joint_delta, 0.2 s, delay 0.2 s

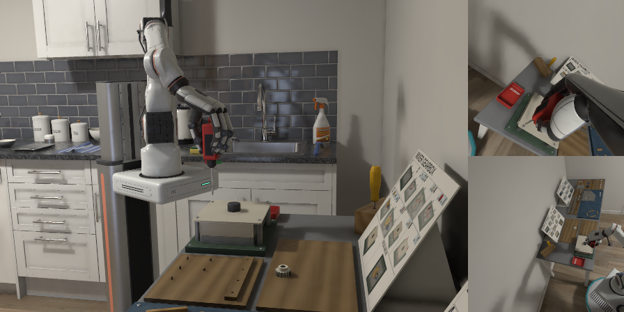R joints 36 -16 130 25 67 -106, 439 -107 251, 3 0 -100, 86 51 3, 35, tips 22 39 176, 30 95 178, 6 95 178, -17 88 173, -39 91 155. Torso joints 554. Base. Camera 1460 -1108 471, -67 72 -17, 74 68 -2

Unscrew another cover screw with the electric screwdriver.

R504510512515484485485t504537487i499476493m500487495r500501500l500500500 B500500500
